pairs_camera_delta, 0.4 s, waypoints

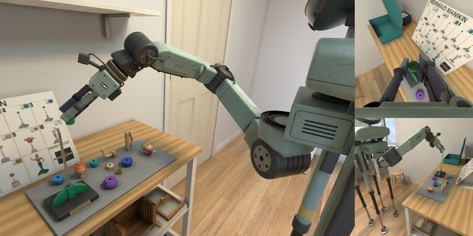R -279 -15 530, -76 65 3, -29 -38 88, 24. Base. Camera 498, 5 -92 -39

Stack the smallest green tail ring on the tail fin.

position x=-27 y=+9 z=-11 rotation rx=+0.1 ry=+0.0 rz=+0.0 grip=-10 | base forward=+0 left=+0 turn_left=+0.0
